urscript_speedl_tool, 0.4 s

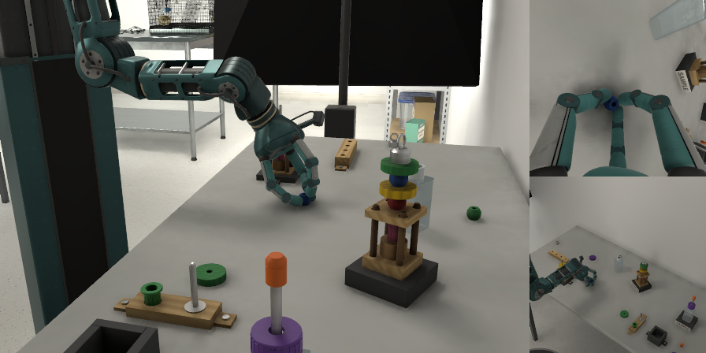R 71 348 905, 44 77 -46, -35 -32 -88, 16, tips 0 -20 151, 9 5 147, -16 9 151. Base. Camera 372, 0 33 94, 100 1 0

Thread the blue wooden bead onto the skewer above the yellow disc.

speedl(in_tool([0.007, 0.003, -0.013, 0.00, 0.00, 0.00]), a=5)
rq_move(254)
set_thumb([0.000, 0.000, 0.000])
set_index([0.000, 0.000, 0.000])
set_middle([0.000, 0.000, 0.000])
set_base([0.000, 0.000, 0.000])
